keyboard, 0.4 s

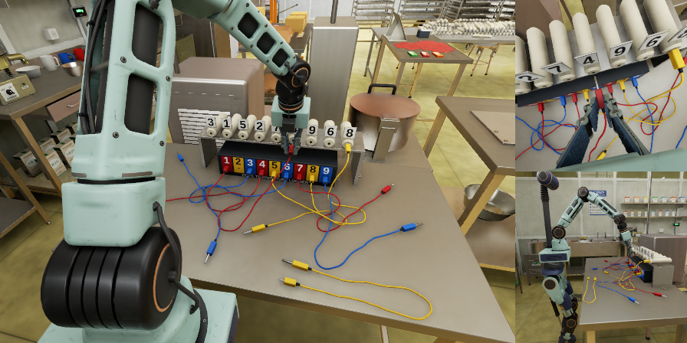R 92 433 693, 8 94 34, 97 -1 -22, 14. Base. Camera 1465, -2 60 80, 100 3 0

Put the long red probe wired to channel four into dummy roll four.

> d2 w12 x14
